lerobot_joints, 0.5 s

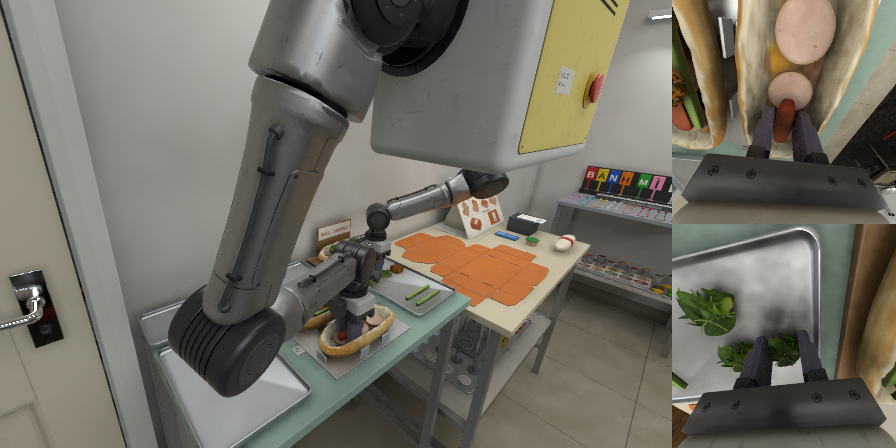R joints 24 40 -64 87 42 -67 -45, 396 -258 20, 0 0 -100, 100 1 0, 33. L joints 7 22 -72 107 14 -88 -17, 199 42 44, 0 0 -100, -100 0 0, 25. Torso joints 605. Camera -201 462 514, 69 -63 -35, -66 -75 4
{"right_j1.pos": 24.0, "right_j2.pos": 39.8, "right_j3.pos": -64.3, "right_j4.pos": 87.3, "right_j5.pos": 42.0, "right_j6.pos": -67.3, "right_j7.pos": -44.8, "right_grip.pos": 36, "left_j1.pos": 7.4, "left_j2.pos": 22.4, "left_j3.pos": -72.4, "left_j4.pos": 107.1, "left_j5.pos": 13.9, "left_j6.pos": -87.7, "left_j7.pos": -17.3, "left_grip.pos": 27, "t1.pos": 605.0}

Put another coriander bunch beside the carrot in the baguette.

{"right_j1.pos": 24.4, "right_j2.pos": 40.9, "right_j3.pos": -64.0, "right_j4.pos": 89.8, "right_j5.pos": 42.4, "right_j6.pos": -68.9, "right_j7.pos": -44.1, "right_grip.pos": 29, "left_j1.pos": 7.6, "left_j2.pos": 22.6, "left_j3.pos": -72.1, "left_j4.pos": 109.4, "left_j5.pos": 14.2, "left_j6.pos": -89.8, "left_j7.pos": -17.0, "left_grip.pos": 27, "t1.pos": 605.2}
